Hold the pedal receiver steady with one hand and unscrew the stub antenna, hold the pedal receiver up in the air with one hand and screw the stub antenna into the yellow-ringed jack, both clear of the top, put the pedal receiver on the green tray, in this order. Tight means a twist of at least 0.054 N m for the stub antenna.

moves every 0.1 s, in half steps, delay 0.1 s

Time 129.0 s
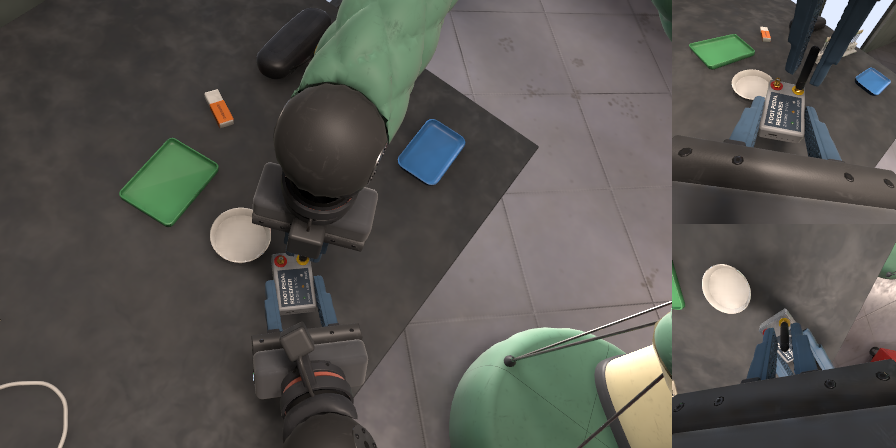C563 R512646311500600500599500488017e572566421 L509654304486541590599500515044e577615144

R502498498502392500500e481528496
R502496498500390500500
R502496500500390500500
R504496499500390502500e485526499
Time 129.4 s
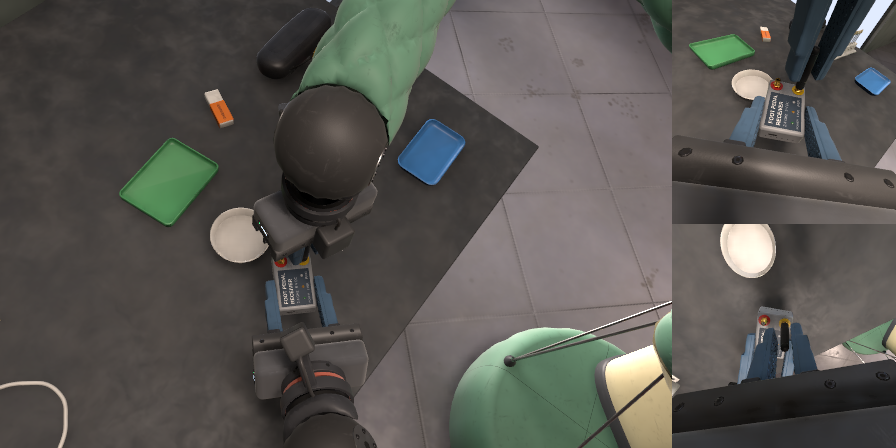C563 R512646311500600500579500561017e570571422 L510654304486541590599500515044e577615144

R503496497500390502500
R502498498500392500500e483528498
R502496498502392500500e488508490
R504498499502394500500e494494489
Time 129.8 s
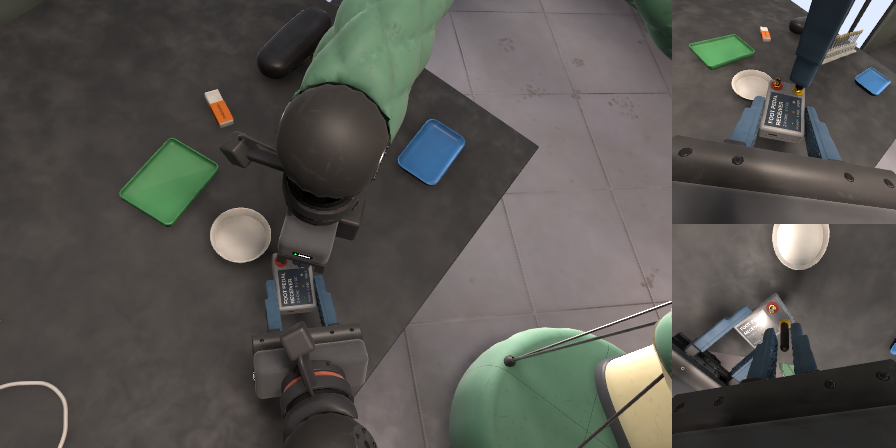C563 R512645311499600500512500599017e569575423 L510653304486541590599500515044e577615144

R504494499500392500500
R504496499500408500500
R502498500500448500500
hold
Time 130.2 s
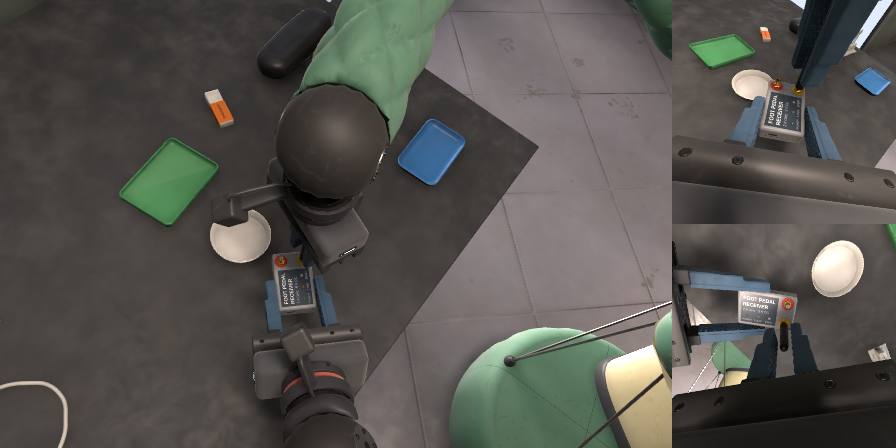C563 R512645311500600500443500582017e569575423 L510653304486541590599500515044e577615144

hold
hold
R502496500500506502483
R502496500500518502500e497482488
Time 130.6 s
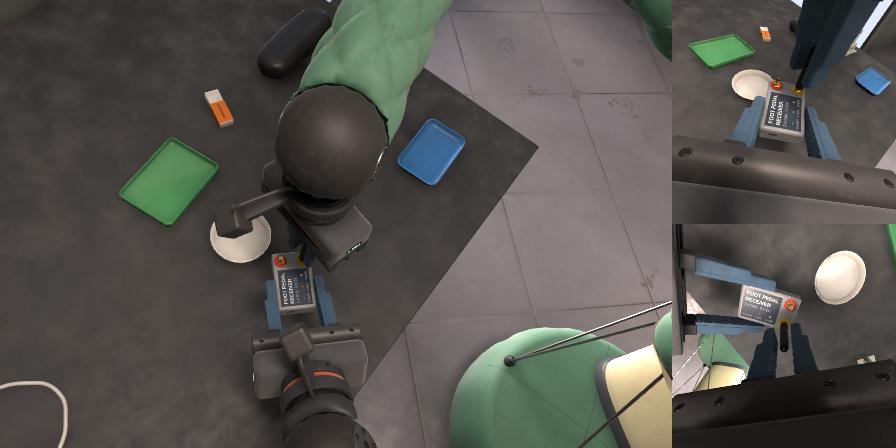C563 R512646311500600500437500578017e569575423 L509654304486541590599500515044e577615144

R504496499500546500500e500468482
R503494497498572500500
R502496498500588500500
R502496498500600500500
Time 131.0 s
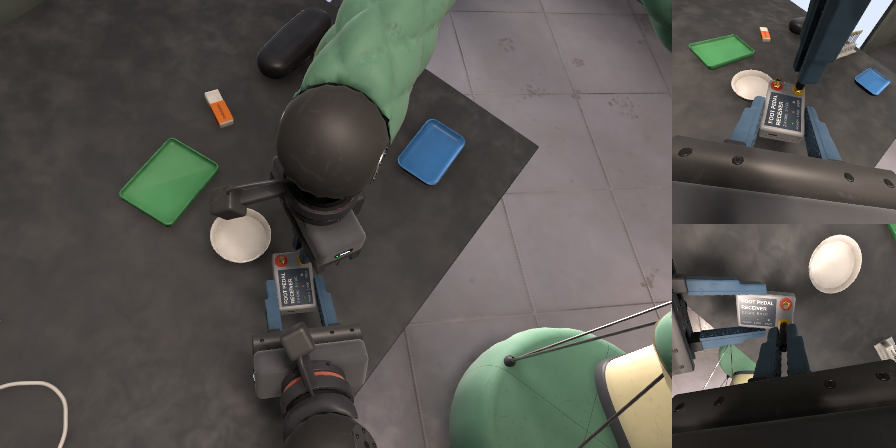C563 R512646311500600500462500593008e571570422 L510653304486541590599500515044e577615144

R502496500500608500500
R504496499500608500500e499480484
R502496500500610500500
R502496498500608500500
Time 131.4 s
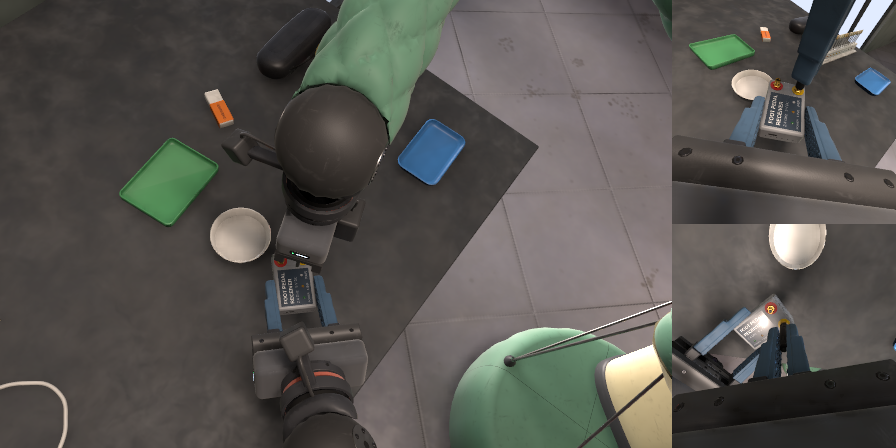C563 R512646311500600500535500594008e572564420 L510653304486541590599500515044e577615144

R502496498500606502500
R503496497500604502500e495486485
R504496499498604500500e492498490
R502498500498608500500
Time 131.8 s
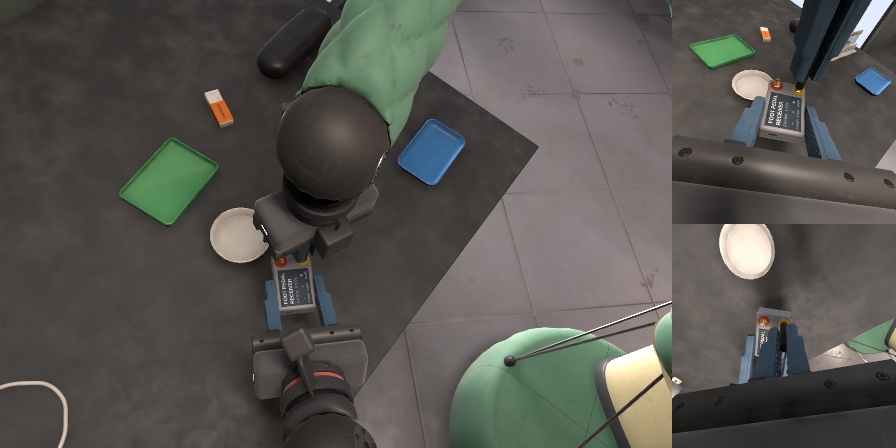C563 R512646311499600501590500543008e574558417 L510653304486540590599500515044e577615144

R502496500498606500500
R502494498500610500500e500470473
R503496497500608500500
R502496498500610502500
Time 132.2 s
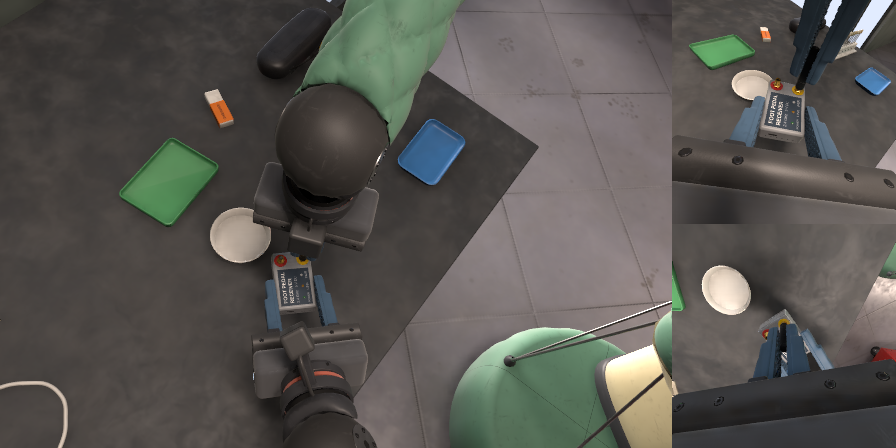C563 R512646311500600500595500468008e576552414 L510653304486541590599500515044e577615144

R502496500500610502500
R502496500498608500500
R502496500498610500500
R502496498500610502500
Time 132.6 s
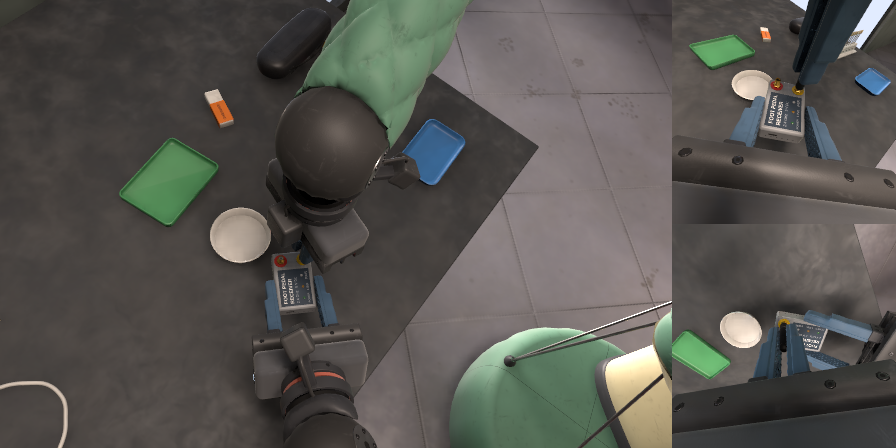C563 R512646311500600500545500411008e579544409 L509654304486541590599500515044e577615144

R502496498500608502500
R503496497500608500500
R502496500500608500500e501466457
R502496500500606502500e491490477
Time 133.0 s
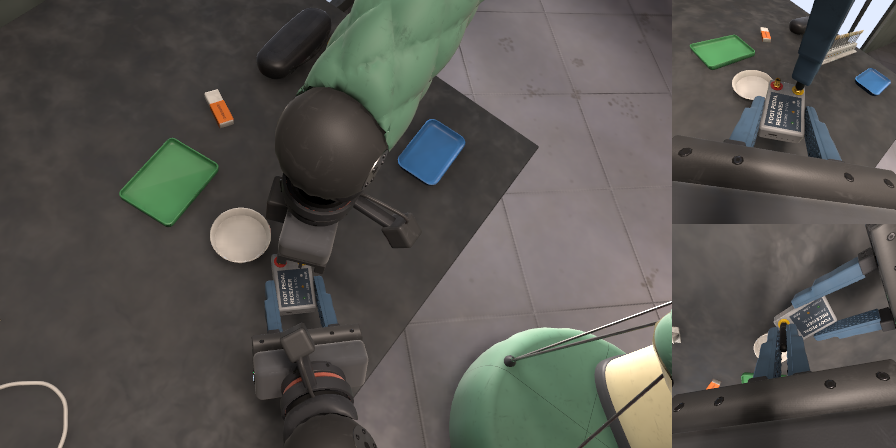C563 R512646311500600500469500405008e583533401 L509654304486540590599500515044e577615144

R502496500500600502500e487502488
R502498500498598500500e486508493
R502496498500598500500e485506489
R502496498500598502500e484510493
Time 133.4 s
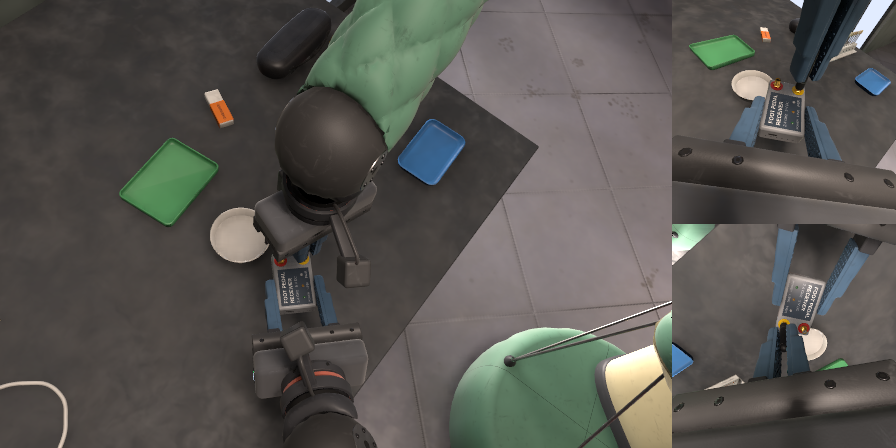C563 R512646311500600500413500451008e583531398 L509654304486540590599500515044e577615144

R502496498500598502500
R502496500500566500500
hold
R504496499500506502500
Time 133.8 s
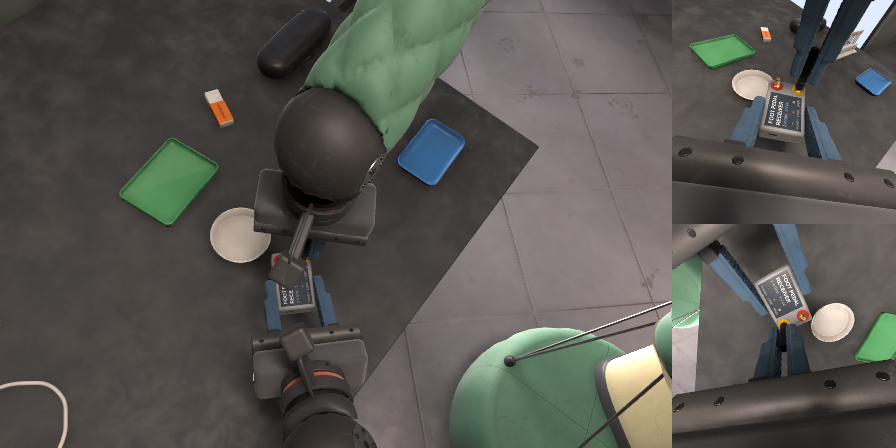C563 R512646311500600500401500512008e584528396 L509653304486540590599500515044e577615144

hold
R502496500
hold
hold
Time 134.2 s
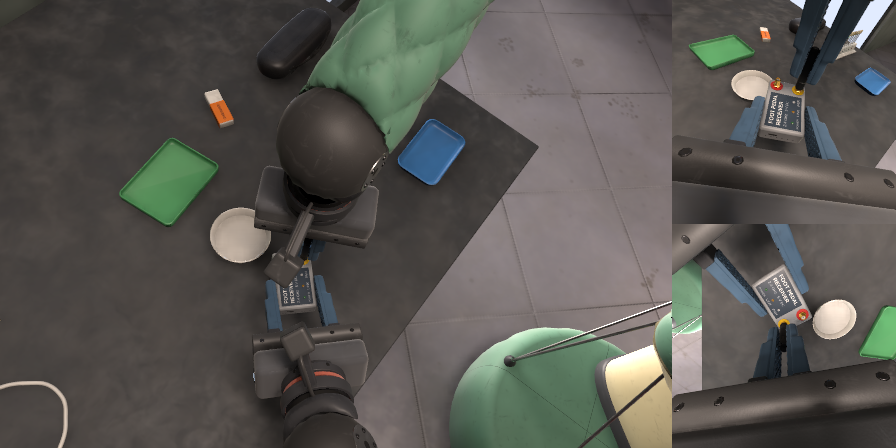C563 R512646311500600500401500514008e585528395 L509653304486540590599500515044e577615144

R502496498500496500510e479522507
R502496498500488500509e473540524
R502498500500458500500e466558540
R502498502500428502500
